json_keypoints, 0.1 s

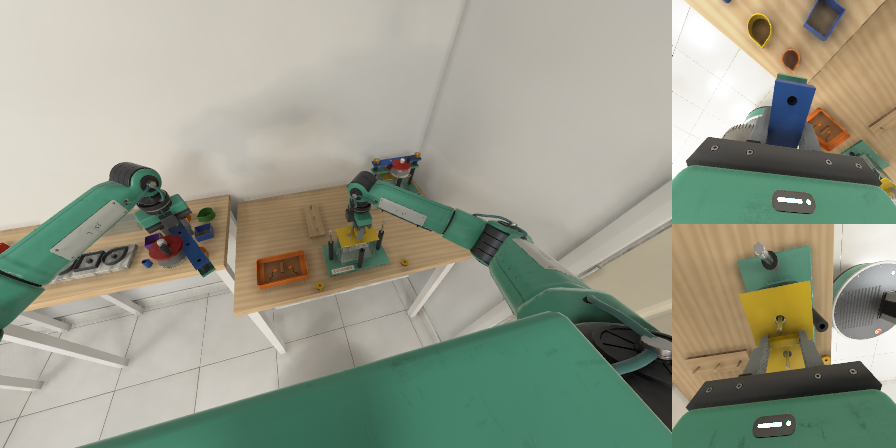R 619 -217 955, 0 0 -100, -100 -2 0, 43. L 655 333 1054, 1 0 -100, 52 -86 0, 36. Base. Camera 134 -18 1586, 64 -16 -75, -24 -97 0
{"right": {"points": [619.3, -217.1, 1075.1, 650.3, -216.1, 955.0, 587.5, -217.3, 955.2]}, "left": {"points": [653.4, 332.7, 1173.9, 669.1, 309.2, 1054.0, 640.4, 356.9, 1053.8]}, "base": [0.0, 0.0, 0.000]}

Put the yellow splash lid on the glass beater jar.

{"right": {"points": [619.2, -217.5, 1073.2, 645.3, -216.4, 953.1, 592.4, -217.5, 953.3]}, "left": {"points": [654.1, 332.7, 1175.7, 666.1, 313.2, 1055.7, 642.5, 352.3, 1055.7]}}
